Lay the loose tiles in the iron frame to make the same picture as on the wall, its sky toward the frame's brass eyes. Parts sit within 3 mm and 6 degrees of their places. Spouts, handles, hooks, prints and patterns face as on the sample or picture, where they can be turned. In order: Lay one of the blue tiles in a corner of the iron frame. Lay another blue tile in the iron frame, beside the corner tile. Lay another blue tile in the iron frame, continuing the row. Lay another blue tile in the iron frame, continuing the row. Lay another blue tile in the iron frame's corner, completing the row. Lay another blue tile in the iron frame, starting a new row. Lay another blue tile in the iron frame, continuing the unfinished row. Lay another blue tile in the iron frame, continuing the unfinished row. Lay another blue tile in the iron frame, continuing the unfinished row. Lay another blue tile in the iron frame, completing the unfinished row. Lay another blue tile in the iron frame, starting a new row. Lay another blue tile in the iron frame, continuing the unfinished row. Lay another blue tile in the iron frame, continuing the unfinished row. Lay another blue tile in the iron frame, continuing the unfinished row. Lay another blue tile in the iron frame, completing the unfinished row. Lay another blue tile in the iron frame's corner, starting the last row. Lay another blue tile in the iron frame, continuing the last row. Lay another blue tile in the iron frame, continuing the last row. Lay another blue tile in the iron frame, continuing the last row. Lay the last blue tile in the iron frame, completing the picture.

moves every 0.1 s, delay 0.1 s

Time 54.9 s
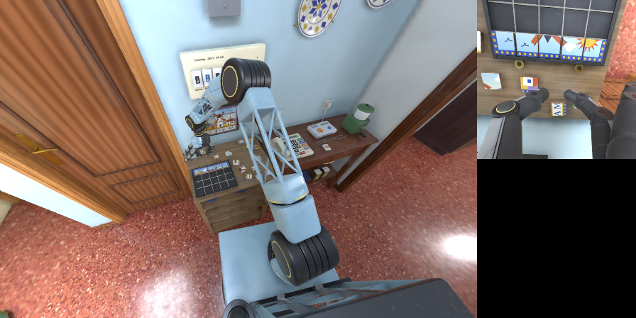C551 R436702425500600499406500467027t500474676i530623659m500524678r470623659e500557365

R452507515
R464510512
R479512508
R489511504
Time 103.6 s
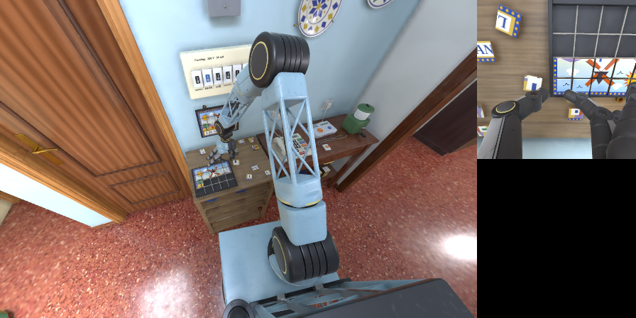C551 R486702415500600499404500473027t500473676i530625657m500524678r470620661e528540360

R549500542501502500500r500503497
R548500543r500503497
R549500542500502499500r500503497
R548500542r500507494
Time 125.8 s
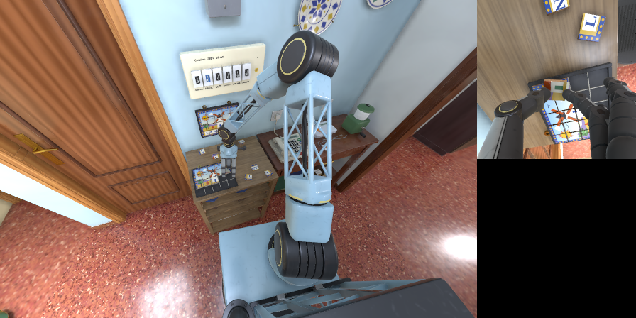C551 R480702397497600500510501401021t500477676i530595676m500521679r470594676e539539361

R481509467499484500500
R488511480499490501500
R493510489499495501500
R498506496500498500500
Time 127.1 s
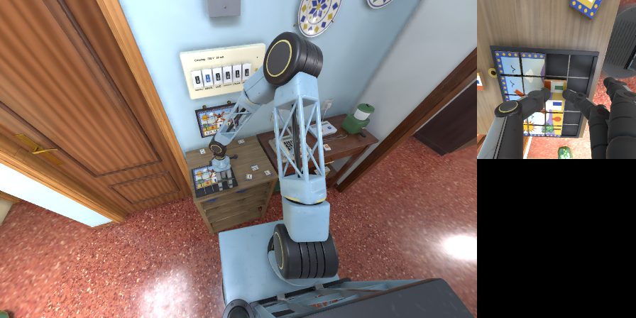C551 R473709384497600499531500405021t500477676i530595676m500521679r470594676e532542363

R500508499m500487495r500501500
R500505499t500505498i500507496m500491497r500508496
R500503500t500500499i500520488m500498498r500517491
Rt500497500i500521487m500502500r500522487
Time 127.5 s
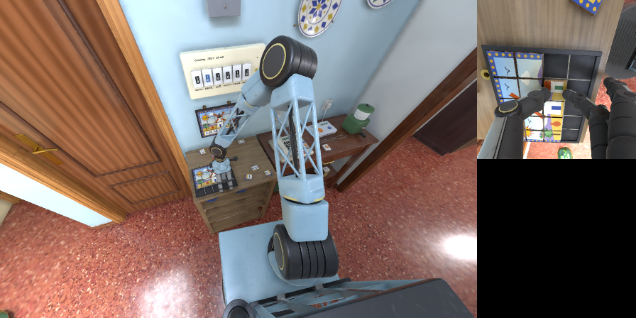C551 R473712384497600499531500405021t500477676i530598675m500521678r470598675e531543363

R501499500t500497500i500516490m500503500r500520487
R500495500t500497500i500514490m500504500r500515488
R500490501m500502500r500509492
R498484505t500499500
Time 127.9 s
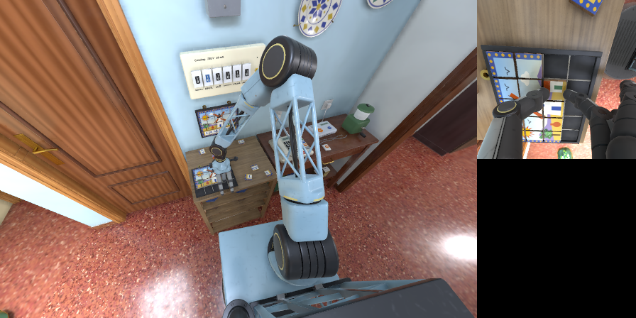C551 R473711384497600499531500405027t500474676i530620661m500524678r470621660e532542363

R496481512i500503497
R492483523
R490487533
R487491543500501499500
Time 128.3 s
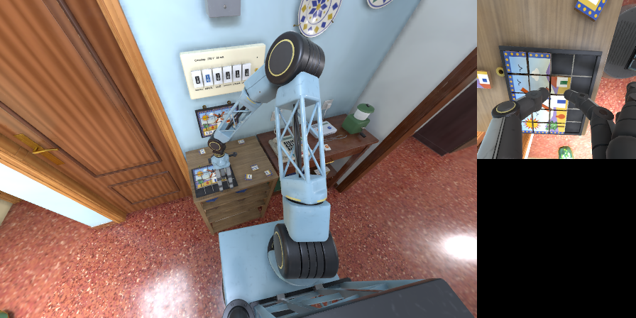C551 R471704390497600499531500405028t500473676i530624657m500524678r470624657e536542363

R484493549
R482497551501500499500
R482500552501500499500
R483502551501500499500
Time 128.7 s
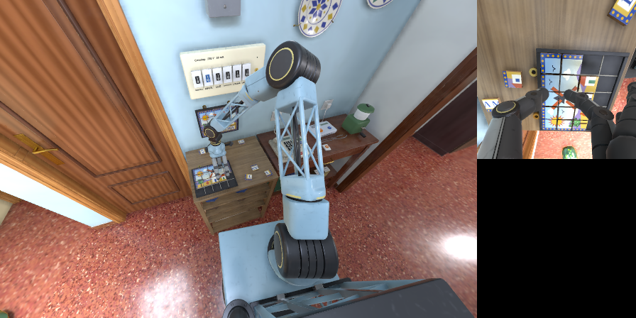C551 R465702409499600499531499405028t500473676i530625657m500524678r470624657e535552370

R484505549
R487508540
R490511530502500499500
R494512518
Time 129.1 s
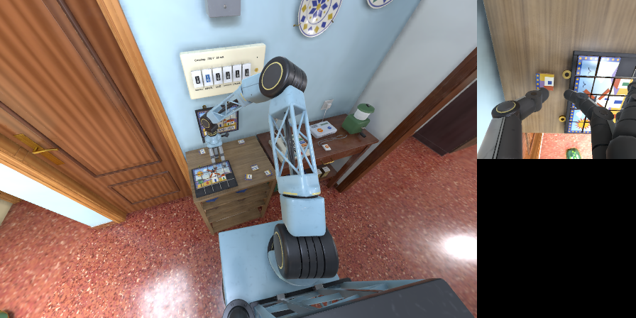C551 R459704427500600499531499405028t500473676i530625657m500524678r470624657e532563377

R496512510
R500508504
R500503501
hold
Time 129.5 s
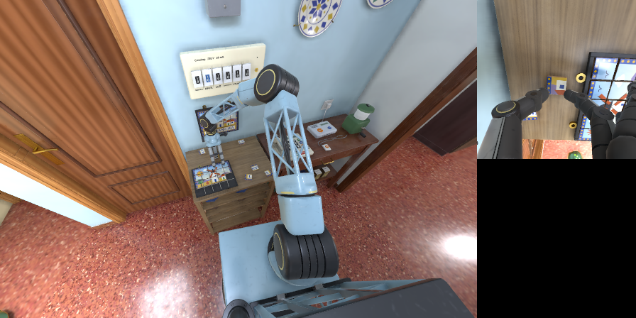C551 R458708431500600500531500405028t500473676i530625657m500524678r470624657e530566378

hold
hold
R501510499500501500500
R501518498
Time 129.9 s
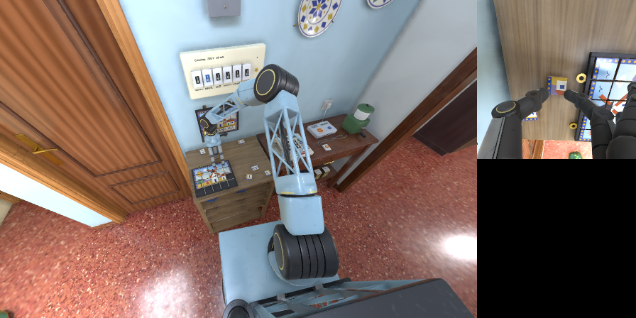C551 R457709431500600500530500405028t500473676i530625657m500524678r470624657e529566379

R501519498499501500500
R500511499t500502500m500498500
R500505500t500505500m500495500
hold
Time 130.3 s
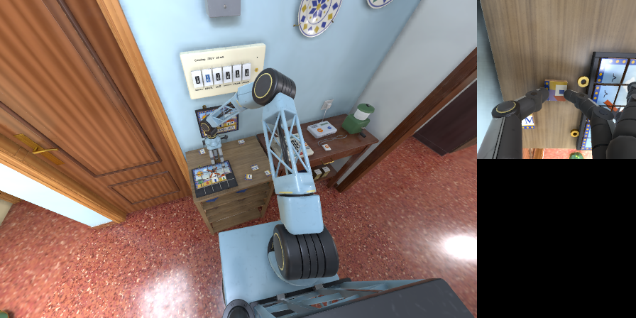C551 R458714431500600500530500404026t500474676i530625657m500524678r470624657e528569380

Rt500505500m500495500
Rt500506500m500494500
Rt500502500m500494500
Rt500501500m500496499
R501503500500500500500t500504498i500498502m500493497r500499501
Rt500507497i500494505m500489495r500496504
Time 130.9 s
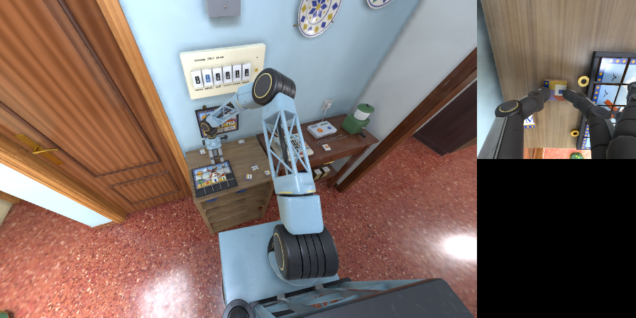C551 R457714431500600500530500404021t500477676i530624657m500522679r470624657e528569380

Rt500509497i500493506m500486495r500493506
Ri500492506r500492506
Ri500492506r500492506
R501502500i500492506r500492506
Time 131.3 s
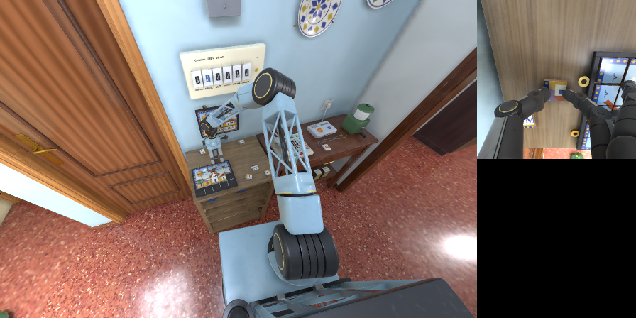C551 R457714431500600500530500404021t500477676i530616664m500522678r470616663e528569380

R501501500i500492505r500492505
R501500500i500492505r500492505
R500496499i500492505r500492505
R501491499500501500500i500492505r500492505
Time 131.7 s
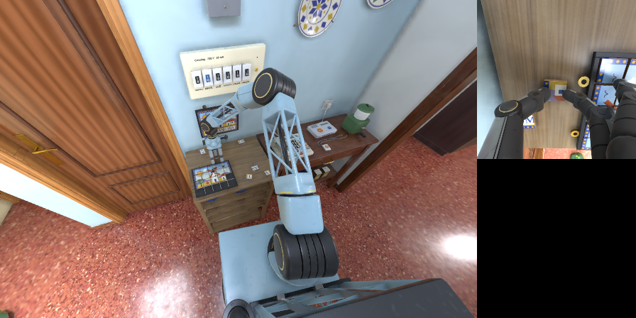C551 R458714431500600500530500404021t500477676i530607670m500521678r470607670e529569380

R503483495500505500500i500492505r500492504
R507476489500512500500i500491504r500491504
R512476479500522500500r500493504
R518480470500530500500
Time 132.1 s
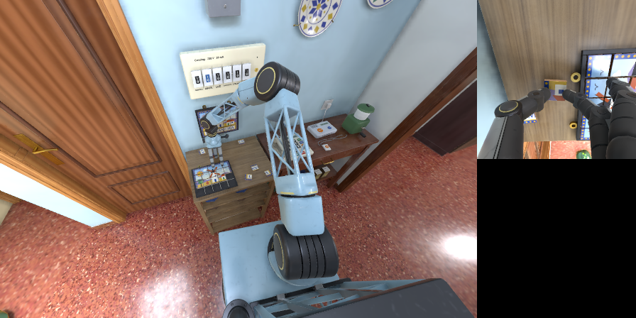C551 R460706427500600500514500401021t500477676i530596675m500521678r470597675e530560375

R523487462499538500500
R526491458499544500500
R528496455499547500500
R529499454499548500500
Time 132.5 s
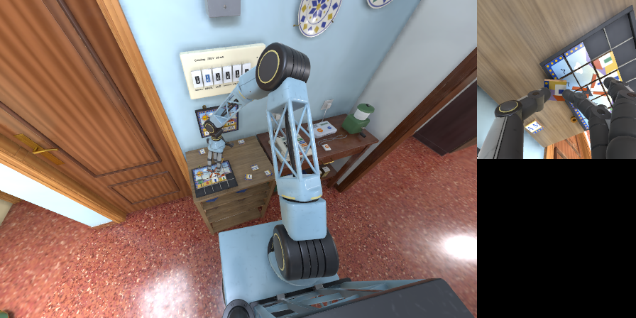C551 R470702410499600501457500410021t500477676i530595676m500521678r470595676e528544363

R529501454499547499500
R528503457499546499500
R523506464499538499500
R518509473499529500500
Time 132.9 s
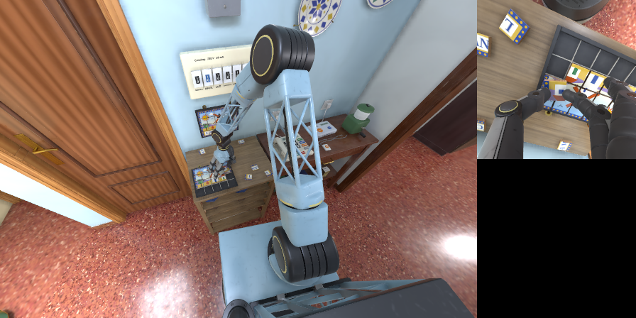C551 R481703393500600501412500452021t500477676i530595676m500521678r470595676e522533353

R511511483499518500500
R506511490499510499500
R502507496500504499500
R501503498
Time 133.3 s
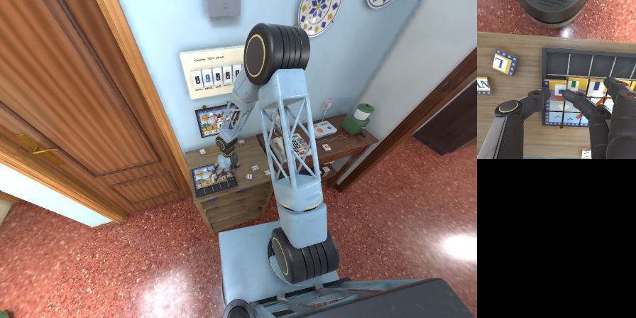C551 R484707388500600500405500469021t500477676i530595676m500521678r470595676e518534351

R501501499500500500500
hold
hold
hold
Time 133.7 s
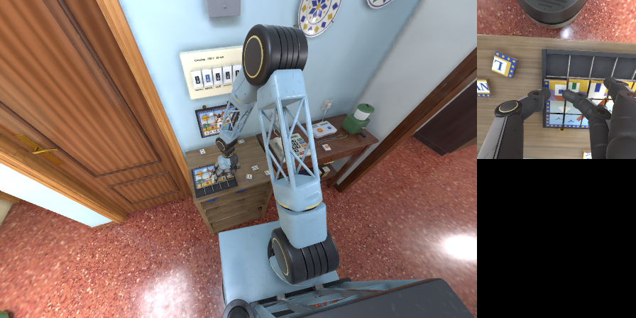C551 R484707388500600500405500469021t500477676i530595676m500521678r470595676e518534352

hold
R498504500
R496509500
R497511499
R499508500m500487495
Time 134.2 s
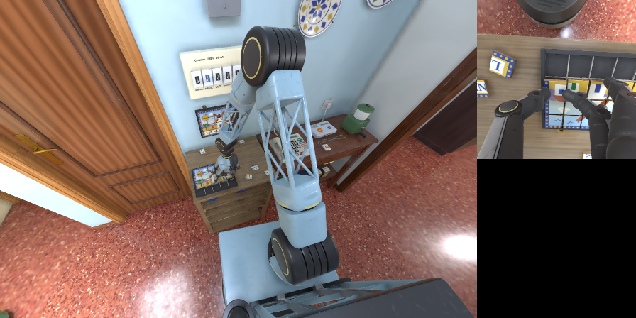C551 R483710388500600500405500469021t500477676i530595676m500521678r470595676e516536353

R500505500t500506498i500507497m500491497r500507496
R500503500t500501499i500516491m500498499r500520488
Rt500497500i500522487m500502500r500521487
Rt500497500m500503500r500516490
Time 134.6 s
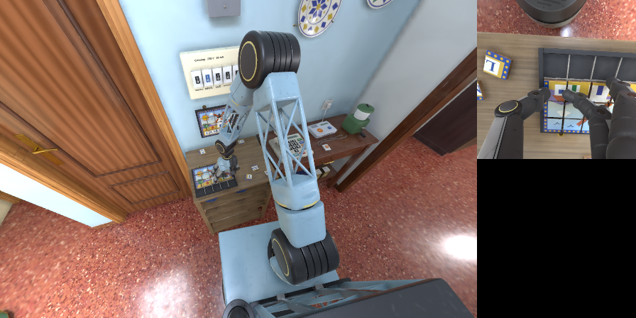C551 R483712388500600500405500469021t500476676i530605671m500521678r470606670e515537354

R500495500t500496500i500513491m500504500r500513490
R502490500500501500500t500498500i500510493m500502500r500510492
R507484500500503500500i500507494
R514482499500506500500
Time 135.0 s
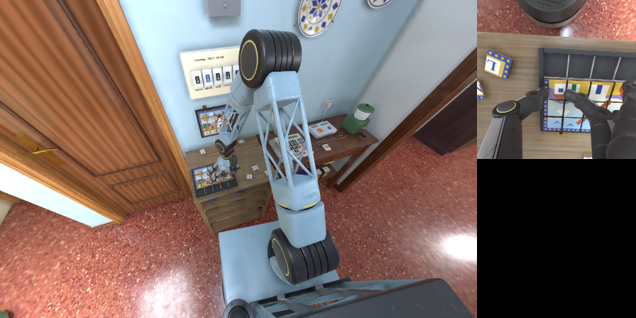C551 R483709388500600500405500470028t500473676i530623659m500524678r470623659e517534352

R527483500500510500500
R539487500500515500500
R549492500500519500500i500503497
R552498499500521500500i500503497
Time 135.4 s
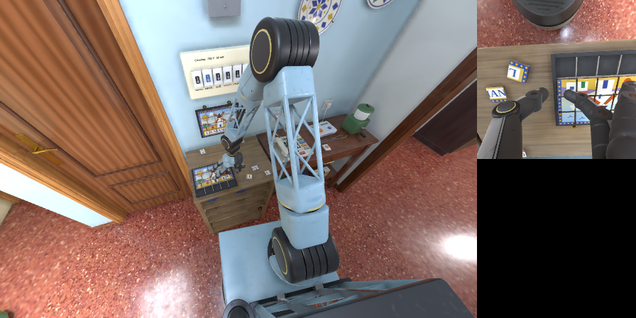C551 R495703388500600500401500485028t500473676i530620661m500524678r470625657e526529348

R547505499499518500500i500503497
R536510500499514500500i500503497
R522513500500509500500i500503497
R512512499500505499500i500503497
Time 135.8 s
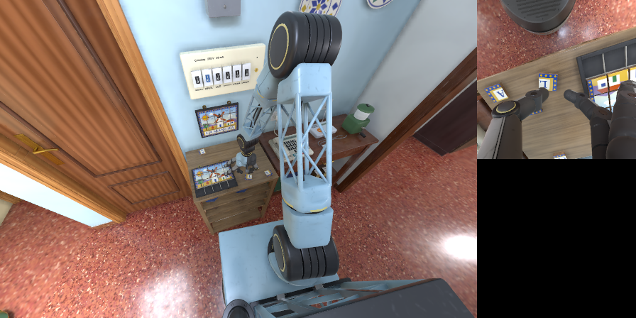C551 R512705387499600500400499509028t500473676i530618663m500524678r470625657e533529349

R504507499i500503497
R501503500i500504496
hold
Ri500506495
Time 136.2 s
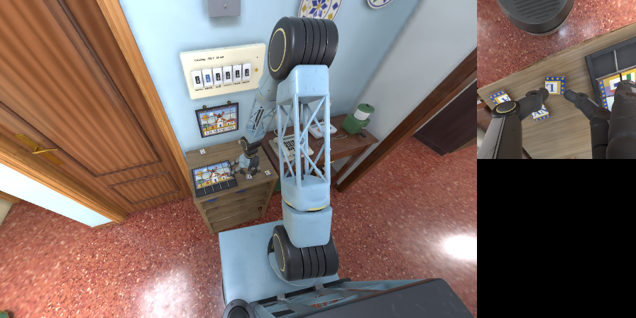C551 R514708387500600500401500511028t500473676i530615665m500524678r470625657e532530351

hold
hold
R501509499500498500500i500505496
R501518498500496500500i500505496
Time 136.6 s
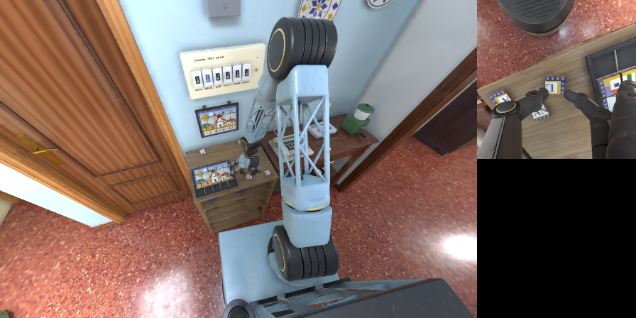C551 R514708387500600500401500511028t500473676i530618663m500524678r470625657e531531352

R501519498500496500500i500505496
R500511499i500505496
R500504499
R500502500
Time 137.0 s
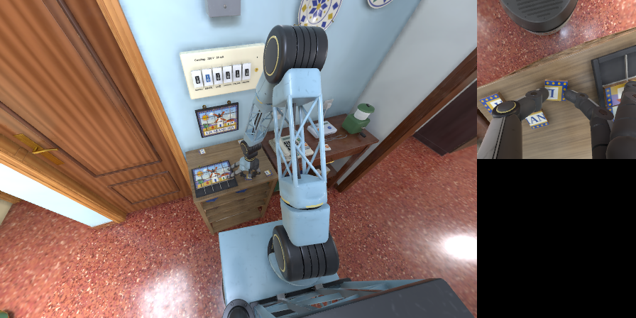C551 R514714387500600500400500507027t500473676i530623658m500524678r470625657e530535355

hold
Rt500502500m500499501
Rt500506500m500496501
Rm500496500
Rm500495500
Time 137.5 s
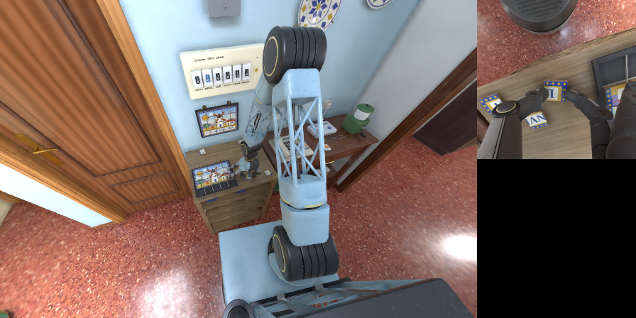C551 R514714387500600500400500507026t500474676i530623659m500523678r470625657e530535355

R500503500t500507499m500494499
Rt500507499
Rm500493499
hold
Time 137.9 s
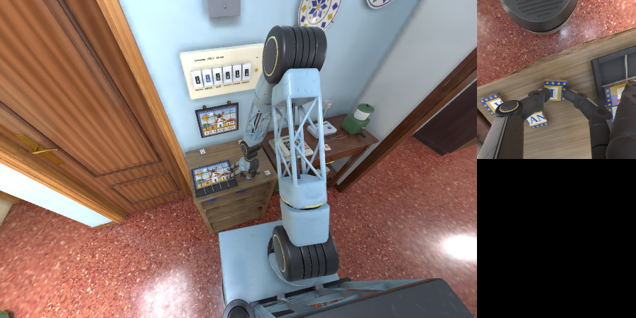C551 R514714387500600500400500507021t500478676i530623659m500522679r470625657e530534355

Rt500503499m500495499
Rt500506498i500499500m500491497r500496504
Rt500509497i500495504m500487495r500493506
Ri500492507m500486495r500493506
Ri500493506r500492506
R501503500t500509497i500494504r500492506
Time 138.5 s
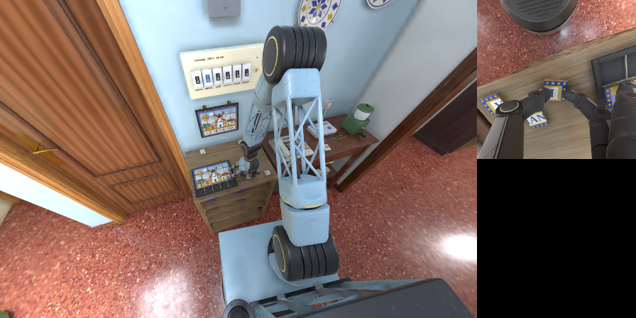C551 R514714387500600500400500507021t500478676i530615665m500523679r470618662e529534355

R501502500i500495504r500492506
Ri500497502r500492505
R500500500r500492505
R500497500r500492505
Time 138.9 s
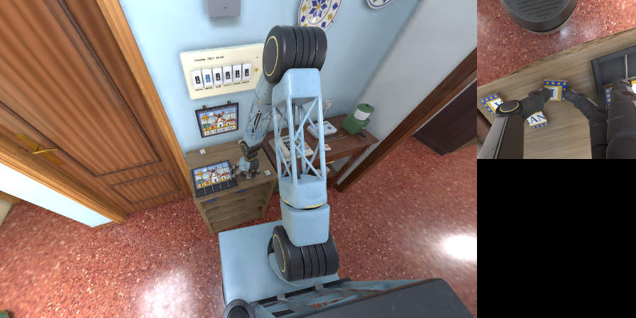C551 R514714387500600500400500507021t500478676i530608670m500523679r470609669e530534355

R499492500i500499501r500492505
R495483498500499500500
R487477495500498500500
R475476491500496500500
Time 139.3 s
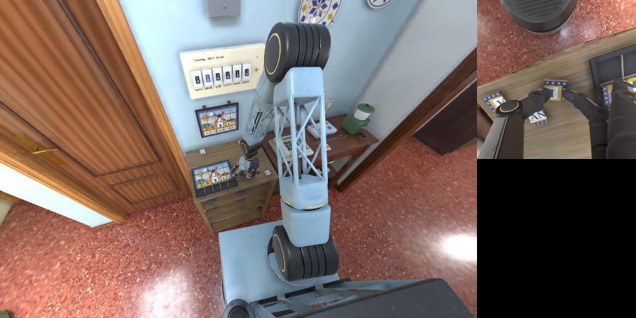C551 R513709386500600500400500506021t500478676i530607671m500522679r470600674e530530350

R464481487500495500500
R454487483500493500500
R447492481500492500500
R444496480500492500500e465499488
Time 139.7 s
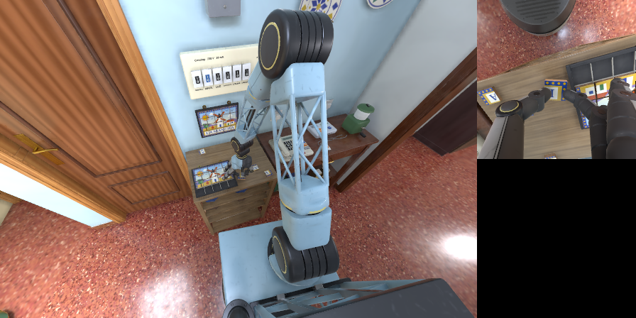C551 R498702381500600500400500498021t500478676i530606672m500522679r470600675e521526344

R444499480500492500500e465501489
R445500480499492501500e466503490
R445500480499491501500e468504491
R444499480500491501500e469505491
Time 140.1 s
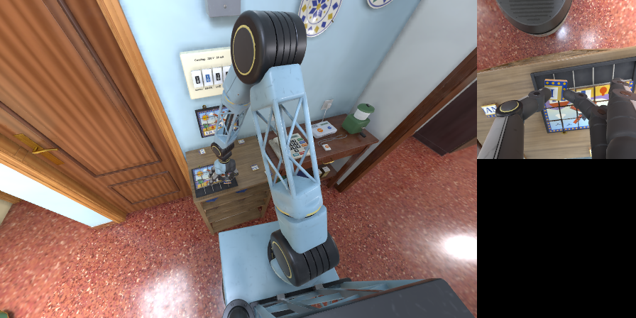C551 R475702373500600500401500487021t500478676i530606672m500522679r470600675e507527339

R444500479500491500500
R445502481500492500500
R448504481500492501500
R457507485500494501500
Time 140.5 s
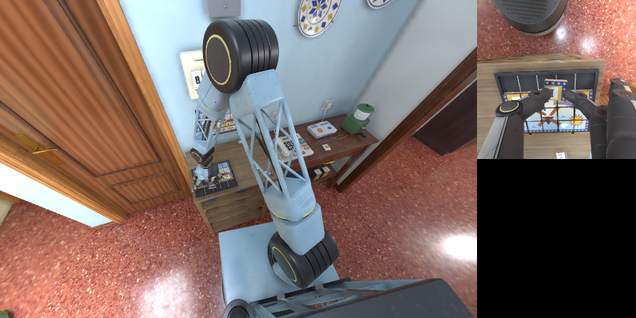C551 R453702365501600500403501475021t500478676i530606672m500522679r470600675e494530336

R468509488500495501500
R482511493
R490510497500498501500
R496506499
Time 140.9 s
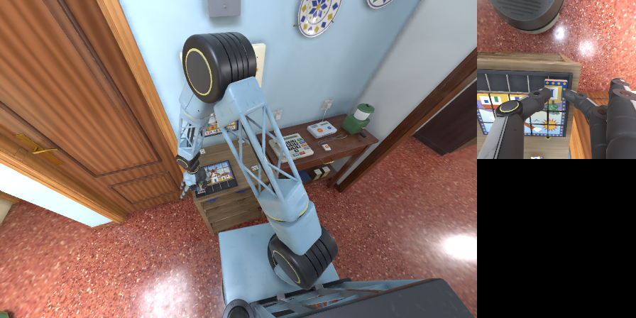C551 R442706361500600500405500469021t500478676i530606672m500522679r470600675e487534336

hold
R500500500
hold
hold
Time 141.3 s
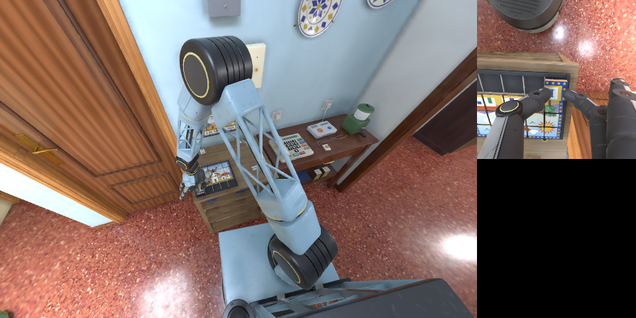C551 R441707361500600500405500469021t500478676i530606672m500522679r470600675e487535336

hold
R501500500
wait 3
R500504501
R500509503500501499500
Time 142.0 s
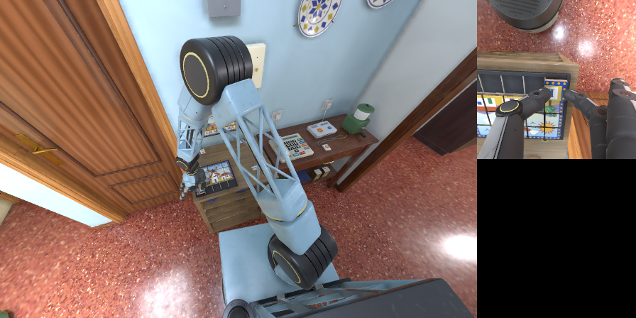C551 R441708361499600500405499469021t500478676i530606672m500522679r470600675e487535337

R499511502
R499509500i500503498r500500499
R500505499t500506498i500505496m500490497r500507496
R500503500t500500499i500514490m500497498r500514491
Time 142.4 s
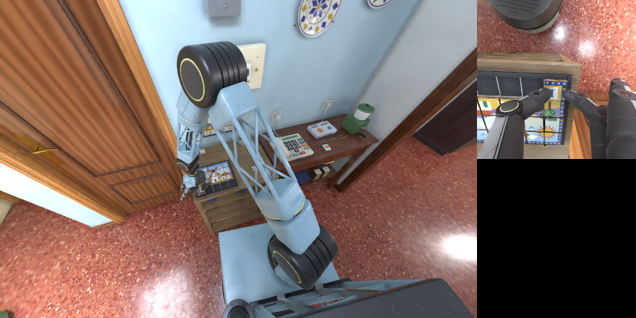C551 R441711361500600500405500470021t500478676i530606671m500522679r470600674e484538338

Rt500496499m500501499r500516490
R500499500t500495500m500502500r500515489
R500495500t500495500i500506495m500503500r500514489
R500490501t500497500i500505496m500502500
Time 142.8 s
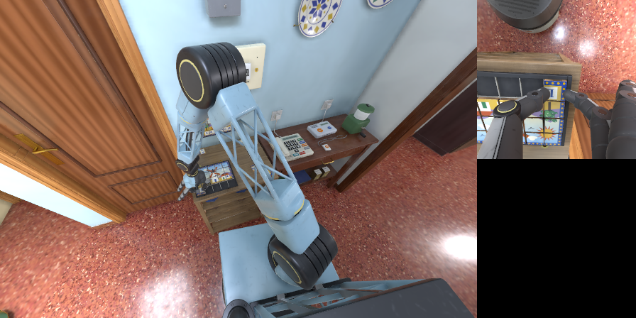C551 R441711361500600500405500470026t500474676i530617664m500524678r470619662e484537338

R500484506t500499500i500505496
R499481514501499500500
R498483527501498501500i500505496
R496486538502497501500i500504496
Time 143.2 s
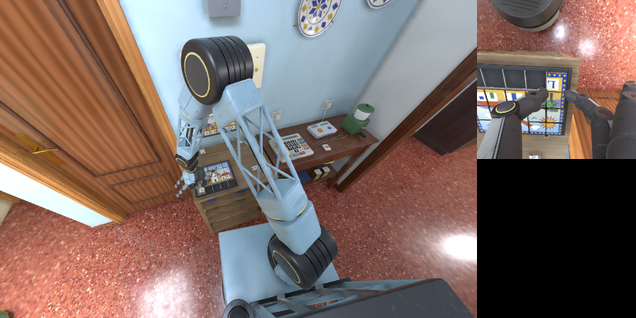C551 R440704367500600501405500468028t500473676i530622660m500525678r470624657e489534338

R496491550502496501500
R494494555503496501500
R494498559503496501500
R494499560503496501500
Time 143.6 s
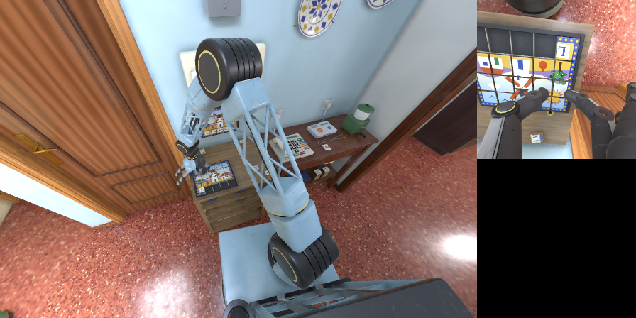C551 R438702388499600504407500463028t500473676i530624657m500525678r470624657e493539346

R494500560503496502500
R494500560503495502500
R494500559504495502500
R494500560504496502500
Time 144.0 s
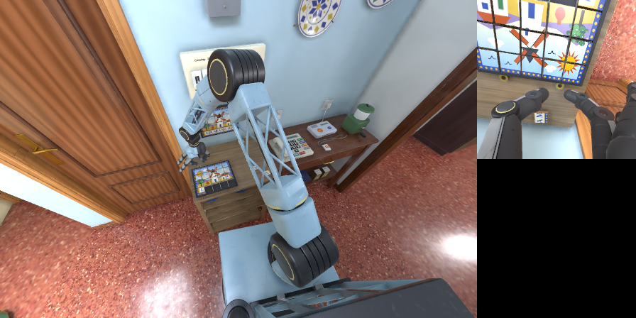C551 R435702412497600507410500457028t500473676i530625657m500525678r470624657e497547356

R494502558504496502500
R495505556503496502500
R496508546503497501500
R497511534502498501500
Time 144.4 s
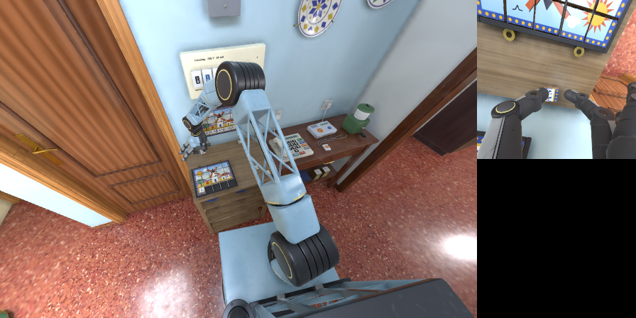C551 R433703434494599510412500452028t500473676i530625657m500525678r470624657e499558366

R498512520502498501500
R499512512
R499507504
R499503501
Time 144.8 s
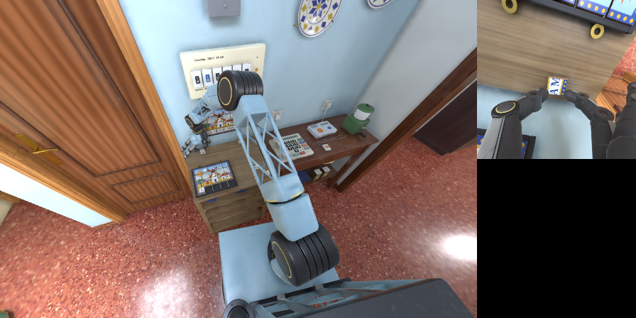C551 R433708440493599512413500451028t500473676i530625657m500525678r470624657e499564369

hold
hold
R499504499500504500500
R497508499500508500500
